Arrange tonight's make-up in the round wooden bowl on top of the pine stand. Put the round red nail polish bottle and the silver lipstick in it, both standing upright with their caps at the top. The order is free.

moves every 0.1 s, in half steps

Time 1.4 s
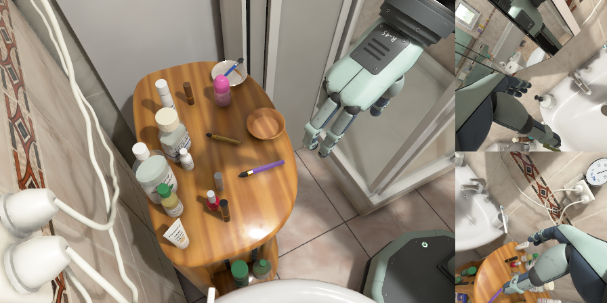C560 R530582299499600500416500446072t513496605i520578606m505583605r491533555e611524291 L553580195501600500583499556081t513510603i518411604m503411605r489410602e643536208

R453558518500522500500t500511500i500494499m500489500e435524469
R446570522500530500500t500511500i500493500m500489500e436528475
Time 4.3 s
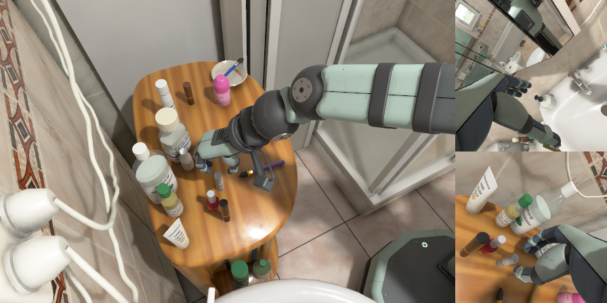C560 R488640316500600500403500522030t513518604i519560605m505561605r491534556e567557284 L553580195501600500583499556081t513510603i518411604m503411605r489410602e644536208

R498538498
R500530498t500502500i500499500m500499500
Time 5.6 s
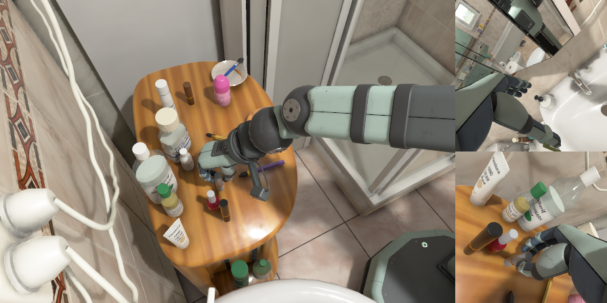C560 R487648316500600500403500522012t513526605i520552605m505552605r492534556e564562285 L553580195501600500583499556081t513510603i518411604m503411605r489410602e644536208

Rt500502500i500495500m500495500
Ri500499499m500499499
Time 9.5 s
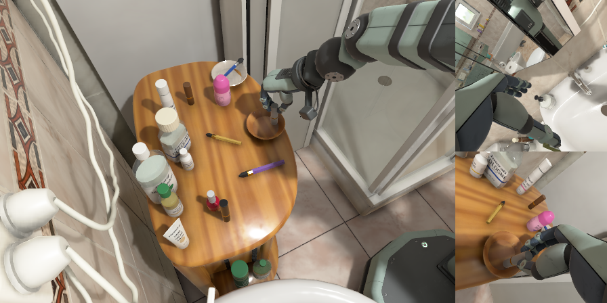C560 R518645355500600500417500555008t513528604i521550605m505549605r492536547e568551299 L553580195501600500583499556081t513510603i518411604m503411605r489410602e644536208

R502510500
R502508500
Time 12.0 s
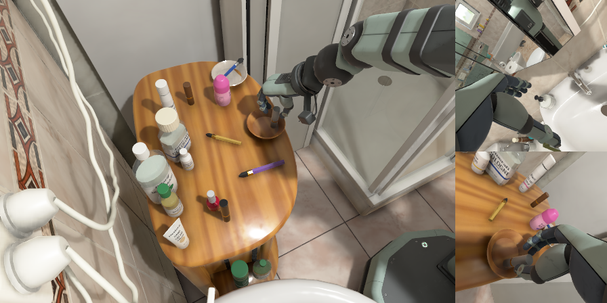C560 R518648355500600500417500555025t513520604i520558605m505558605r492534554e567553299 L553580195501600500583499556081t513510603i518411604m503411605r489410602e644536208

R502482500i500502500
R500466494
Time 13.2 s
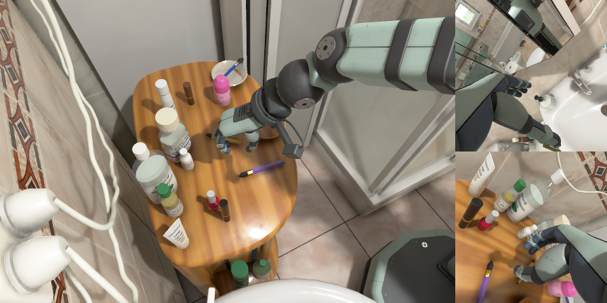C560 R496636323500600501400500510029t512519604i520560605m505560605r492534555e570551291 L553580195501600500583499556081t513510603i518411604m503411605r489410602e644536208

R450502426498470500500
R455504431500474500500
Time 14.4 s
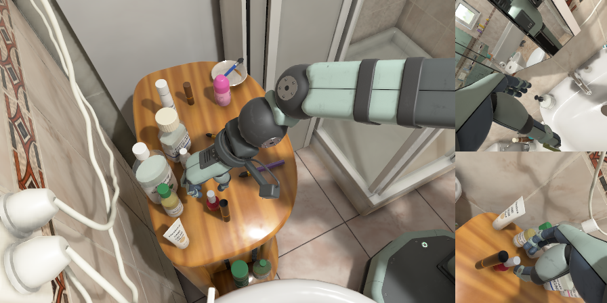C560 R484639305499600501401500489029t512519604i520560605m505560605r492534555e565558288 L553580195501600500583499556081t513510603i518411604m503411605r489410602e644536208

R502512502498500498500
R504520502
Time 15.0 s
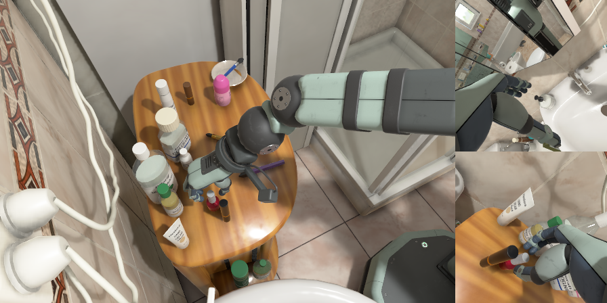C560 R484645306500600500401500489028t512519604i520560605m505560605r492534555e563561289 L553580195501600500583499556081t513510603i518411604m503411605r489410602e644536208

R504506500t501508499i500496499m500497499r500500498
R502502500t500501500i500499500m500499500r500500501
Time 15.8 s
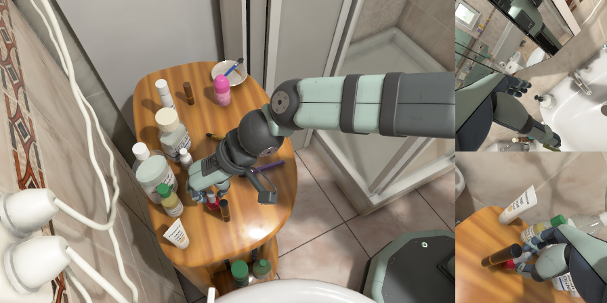C560 R484647306500600500401500489019t513523605i520555605m505555605r492534556e563562289 L553580195501600500583499556081t513510603i518411604m503411605r489410602e644536208

Rt500504500i500494500m500495500
Rt500504500i500494500m500495500
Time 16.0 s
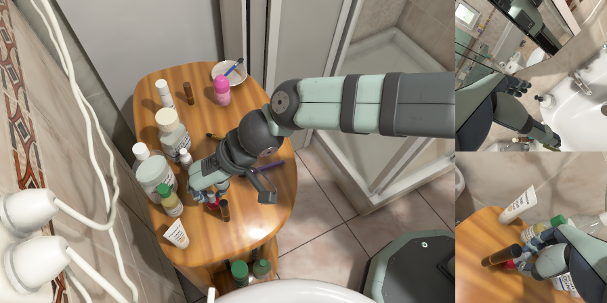C560 R484647306500600500401500489013t513526605i520551606m505552605r492534556e563562289 L553580195501600500583499556081t513510603i518411604m503411605r489410602e644536208

Rt500504500i500494500m500495500
Rt500499500i500499500m500495500
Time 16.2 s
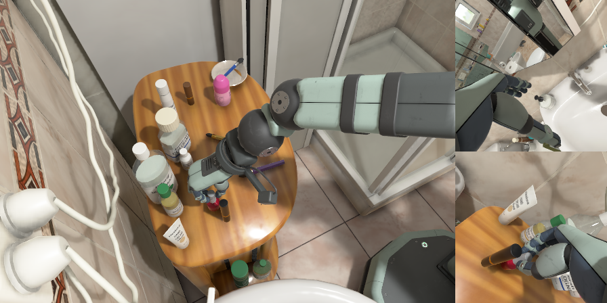C560 R484647306500600500401500489009t513527605i520549606m505549605r492534556e563562289 L553580195501600500583499556081t513510603i518411604m503411605r489410602e644536208

Rt500504499i499497499m500499499
Rt501509497i499496498m500498498r500500498
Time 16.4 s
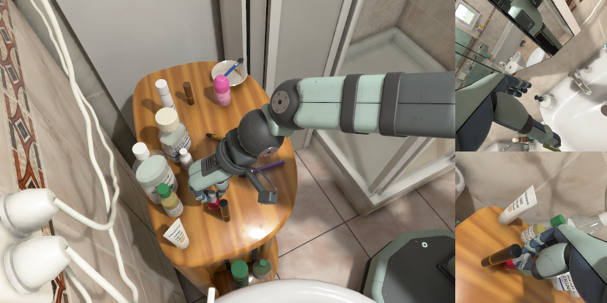C560 R484646306500600500401500489010t513526605i520548606m506548606r492534556e563562289 L553580195501600500583499556081t513510603i518411604m503411605r489410602e644536208

Rt501512496i499495498
Rt501509498i499496499r500500497
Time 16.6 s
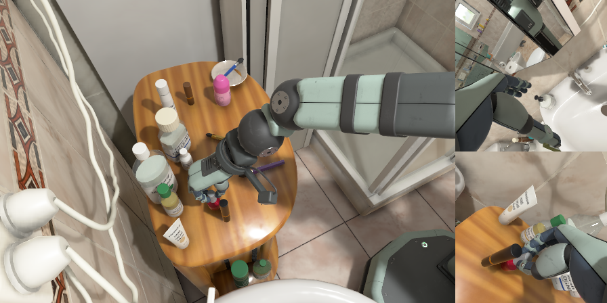C560 R484647306500600500401500489008t513528604i520548605m506549605r492534554e563562289 L553580195501600500583499556081t513510603i518411604m503411605r489410602e644536208

Rm499496499
Ri499495498r500500498
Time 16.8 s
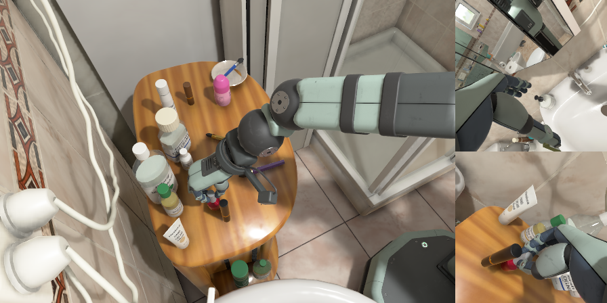C560 R484647306500600500401500489008t513528604i520548606m505549605r492534553e563562289 L553580195501600500583499556081t513510603i518411604m503411605r489410602e644536208

Rt501508497r500500498
Rt501509497m500496498r500500498
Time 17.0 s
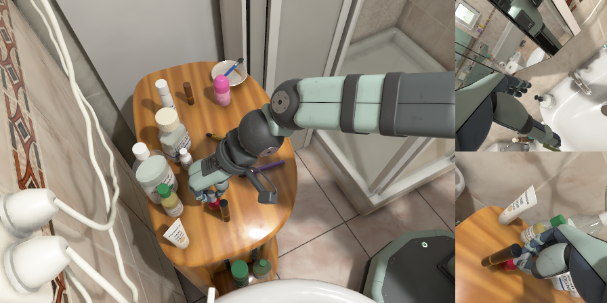C560 R484647306500600500401500489007t513528605i520548605m505549605r492534552e563562289 L553580195501600500583499556081t513510603i518411604m503411605r489410602e644536208

Rr500500498
Rr500500498
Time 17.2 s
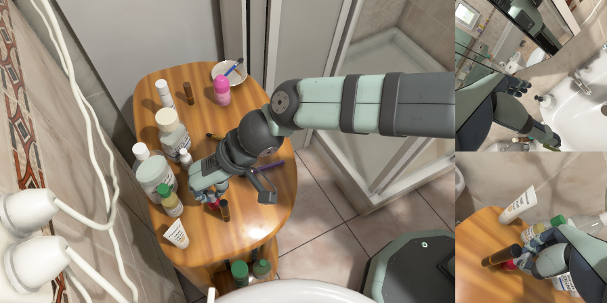C560 R484647306500600500401500489007t513528604i520548605m505549605r492534551e563562289 L553580195501600500583499556081t513510603i518411604m503411605r489410602e644536208

R504496500i499495498m500496498r500500498
R504486500t500510497r500501498
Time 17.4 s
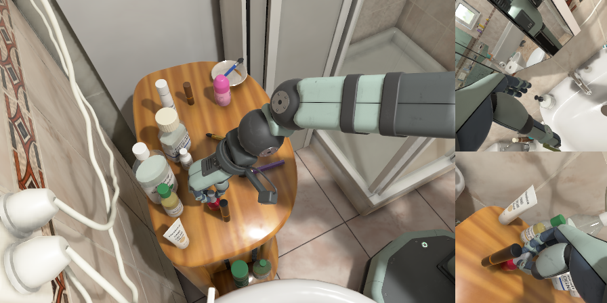C560 R484646306500600500401500489007t513528604i520548605m505549605r492534549e563562289 L553580195501600500583499556081t513510603i518411604m503411605r489410602e644536208

R504474502r500501498
R513462515500504500500
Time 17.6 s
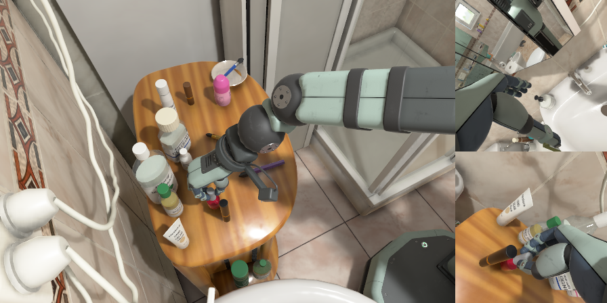C560 R484643306500600500401500490007t512528604i520548605m505549605r492535548e563561289 L553580195501600500583499556081t513510603i518411604m503411605r489410602e644536208

R522456532500508500500
R530462546500520500500t501510497m500495498r500501499
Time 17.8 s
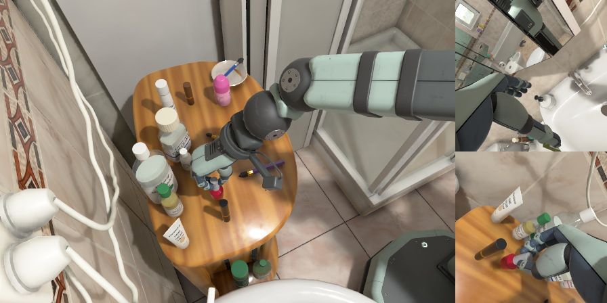C560 R487639311500600500400500494007t512528604i520547605m505549605r492535548e565557290 L553580195501600500583499556081t513510603i518411604m503411605r489410602e644536208

R532474554500532500500
R532484552502536500500
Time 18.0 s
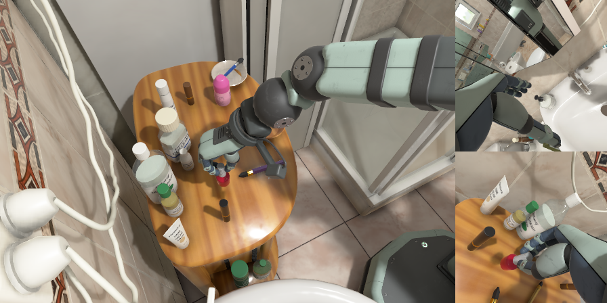C560 R490637317500600499400500507007t512528604i520547605m505549605r492536547e567554290 L553580195501600500583499556081t513510603i518411604m503411605r489410602e644536208

R530488546502538500500
R527492544500538500500
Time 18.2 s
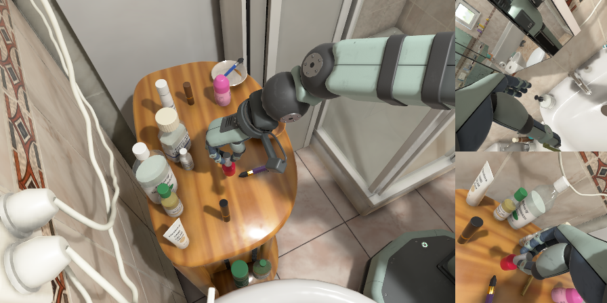C560 R493636322501600500402501522007t512528604i520547605m505549605r492536547e569552289 L553580195501600500583499556081t513510603i518411604m503411605r489410602e644536208

R527494542500536500500
R527496542502536500500e503504484
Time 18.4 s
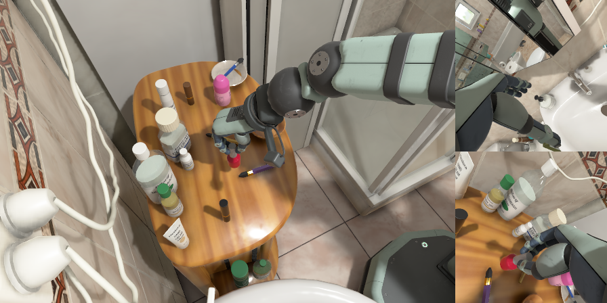C560 R495636326501600499406501535007t512528604i520547605m505549605r492536547e570551288 L553580195501600500583499556081t513510603i518411604m503411605r489410602e644536208

R525496540502538500500
R525498540502538502500
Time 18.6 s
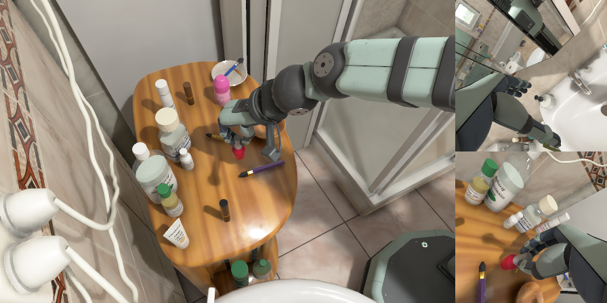C560 R498636331500600500412500548007t512528604i520547605m505549605r492536547e570552286 L553580195501600500583499556081t513510603i518411604m503411605r489410602e644536208

R525498540500536502500
R527498542500536500500
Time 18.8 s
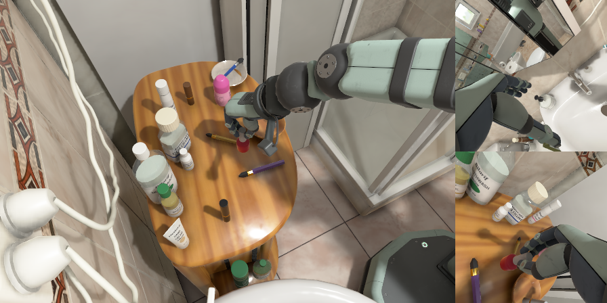C560 R500636334500600500418500557007t512528604i520547605m505549605r492536547e571551286 L553580195501600500583499556081t513510603i518411604m503411605r489410602e644536208

R530498546502536500500
R532502552502538500500
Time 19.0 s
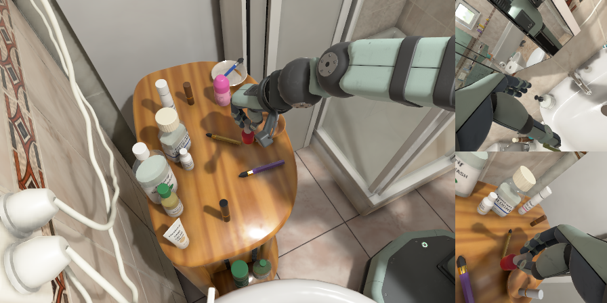C560 R503636341500600500429500570007t512528604i520547605m505549605r492536547e570551286 L553580195501600500583499556081t513510603i518411604m503411605r489410602e644536208

R534504554502536500500
R532508552500526500500
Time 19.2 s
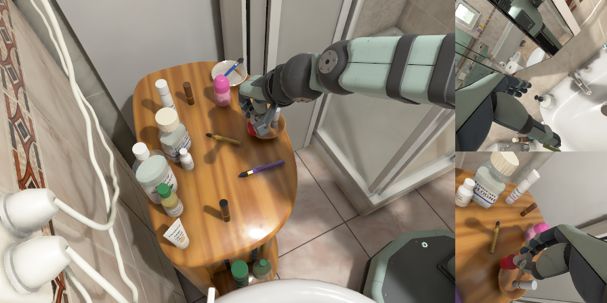C560 R507637347500600500438500579007t512528604i520547605m505549605r492536547e570552287 L553580195501600500583499556081t513510603i518411604m503411605r489410602e644536208

R529512544500516500500
R518514529
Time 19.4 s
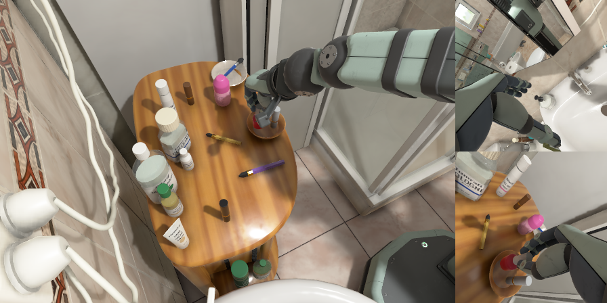C560 R509639351500600500442500582007t512528604i520547605m505549605r492536547e569552289 L553580195501600500583499556081t513510603i518411604m503411605r489410602e644536208

R511514513
R504508504
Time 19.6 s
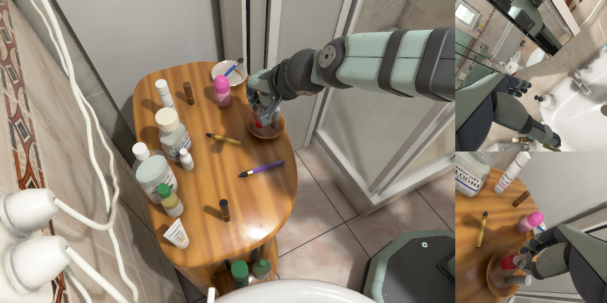C560 R510640352500600500442500581007t512528604i520547605m505549605r492536547e568553290 L553580195501600500583499556081t513510603i518411604m503411605r489410602e644536208

R504502500t502510497
hold
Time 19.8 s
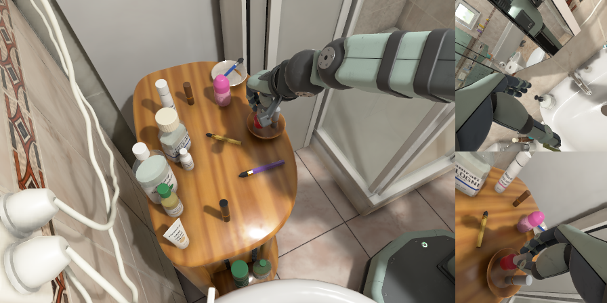C560 R510641352500600500442500581007t513528604i520548605m505549605r492536547e568553291 L553580195501600500583499556081t513510603i518411604m503411605r489410602e644536208

hold
Ri498494499
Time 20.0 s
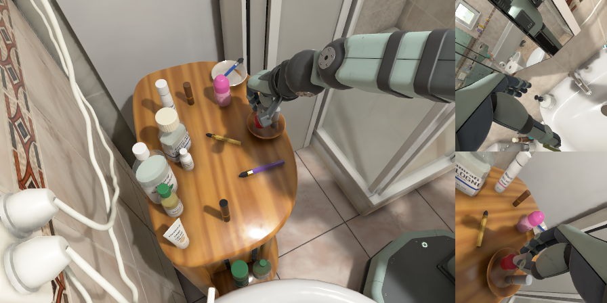C560 R510641352500600500442500581007t513528604i520548605m505549605r492536547e568553290 L553580195501600500583499556081t513510603i518411604m503411605r489410602e644536208

Rt501511497
R502498498i498494498
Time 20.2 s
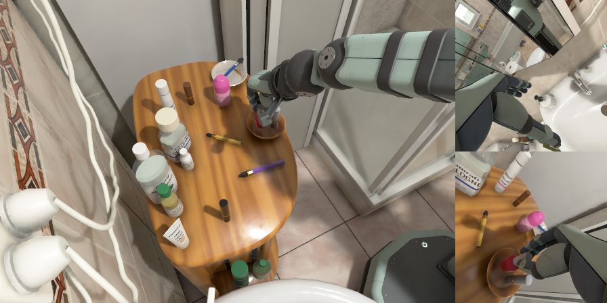C560 R510641352500600500442500581007t513528604i520548606m505549605r492536547e568553290 L553580195501600500583499556081t513510603i518411604m503411605r489410602e644536208

hold
hold
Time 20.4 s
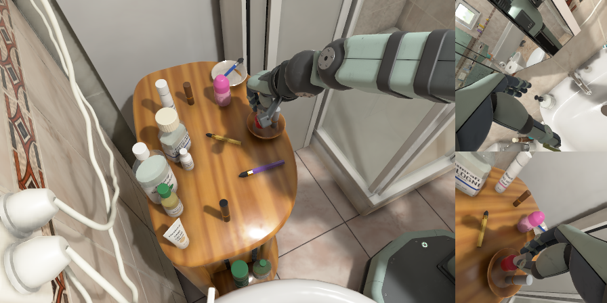C560 R510641352500600500442500581007t513528604i520548606m505549605r492536547e568553290 L553580195501600500583499556081t513510603i518411604m503411605r489410602e644536208

hold
hold
R504502500
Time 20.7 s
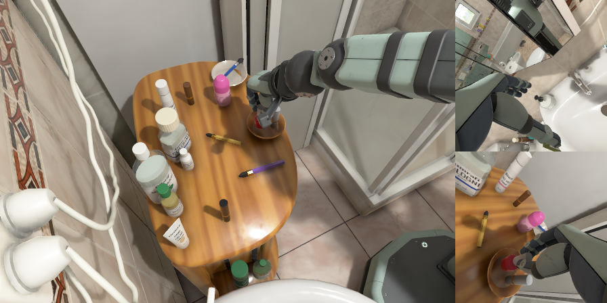C560 R510641352500600500442500581007t513528604i520548606m505549605r492536547e568553290 L553580195501600500583499556081t513510603i518411604m503411605r489410602e644536208

R504506502
R504510502
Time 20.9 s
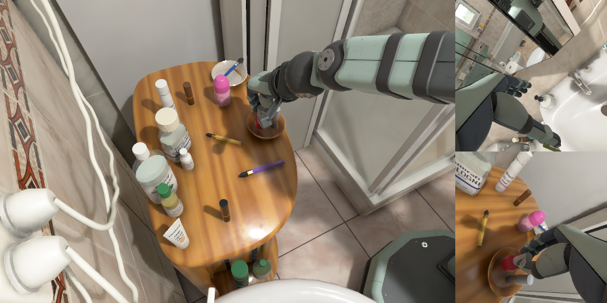C560 R510641352500600500442500581007t513528604i520548606m505549605r492536547e567554291 L553580195501600500583499556081t513510603i518411604m503411605r489410602e644536208

R502510500
R502508500
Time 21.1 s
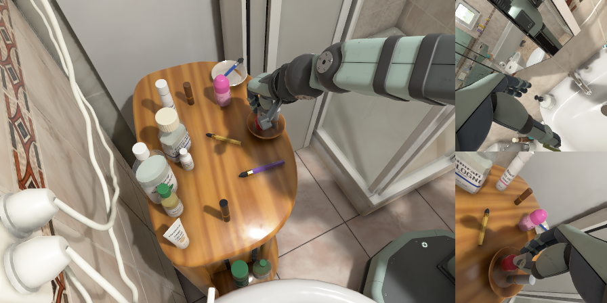C560 R510643352500600500442500581007t513528604i520548606m505549605r492536547e567555291 L553580195501600500583499556081t513510603i518411604m503411605r489410602e644536208

R504506500
R504504500
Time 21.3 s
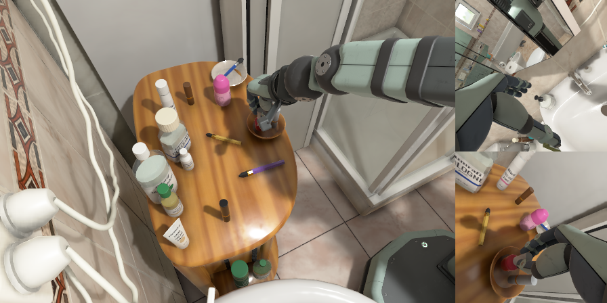C560 R510644352500600500442500581007t513528604i520548606m505549605r492536547e567555291 L553580195501600500583499556081t513510603i518411604m503411605r489410602e644536208

R504504500
R502504500
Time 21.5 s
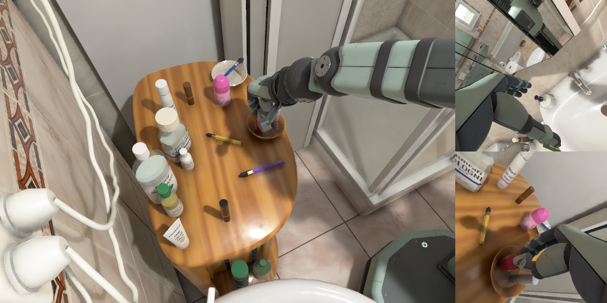C560 R510645352500600500442500581007t513528604i520548606m505549605r492536547e566556291 L553580195501600500583499556081t513510603i518411604m503411605r489410602e644536208

R502504500
R502502500
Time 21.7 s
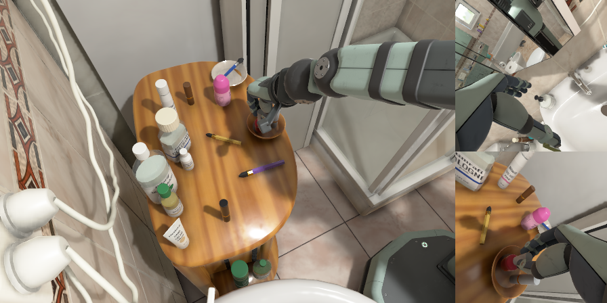C560 R510646352500600500442500581007t513528604i520548606m505549605r492536547e566556291 L553580195501600500583499556081t513510603i518411604m503411605r489410602e644536208

R504502500
R504502500
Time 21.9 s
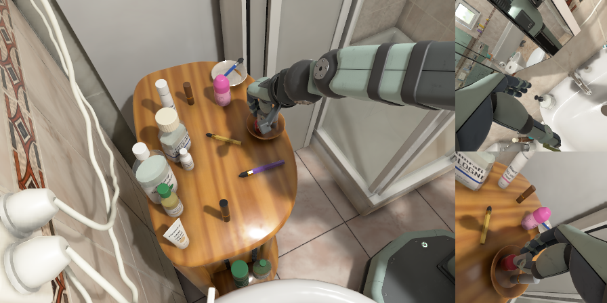C560 R510646352500600500442500581007t513528604i520548606m505549605r492536547e566556291 L553580195501600500583499556081t513510603i518411604m503411605r489410602e644536208

R504504500t500511496
R502506500
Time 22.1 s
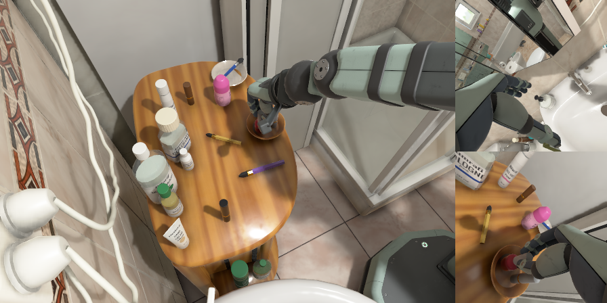C560 R510646352500600500442500581007t513528604i520548605m505549605r492536547e566556291 L553580195501600500583499556081t513510603i518411604m503411605r489410602e644536208

R502498500
hold
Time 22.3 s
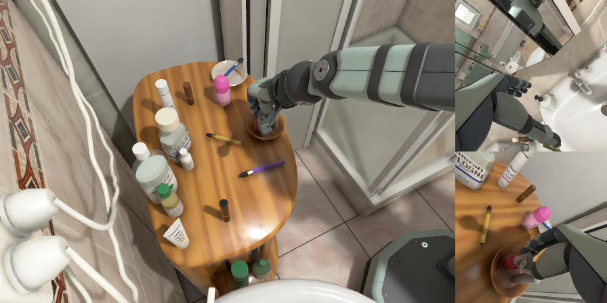C560 R510646352500600500442500581007t513528604i519547605m505549605r492536547e566556291 L553580195501600500583499556081t513510603i518411604m503411605r489410602e644536208

hold
hold
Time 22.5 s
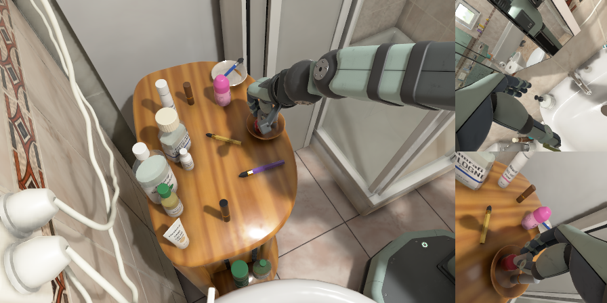C560 R510646353500600500442500581007t513528604i519547605m505549605r492536547e566556291 L553580195501600500583499556081t513510603i518411604m503411605r489410602e643536208

hold
hold
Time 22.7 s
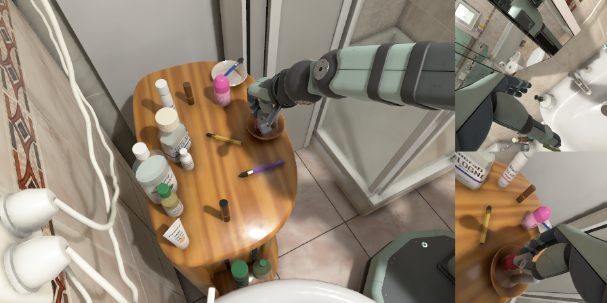C560 R510646352500600500442500581007t513528604i519547605m505549605r492536547e566556291 L553580195501600500583499556081t513510603i518411604m503411605r489410602e644536208

Rt500508498i500496499m500496498
Rt500502500i500499500m500499500
Rt500499500i500501500m500501500
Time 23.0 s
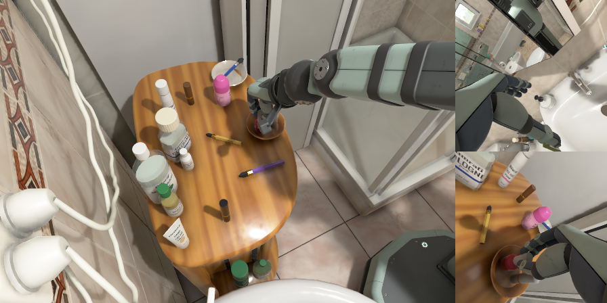C560 R510646352500600500442500581007t513528604i520548606m505549605r492536547e566556291 L553580195501600500583499556081t513510603i518411604m503411605r489410602e644536208

hold
Rt500500499i499501500m500501500
Rt500499500i500501500m500501500
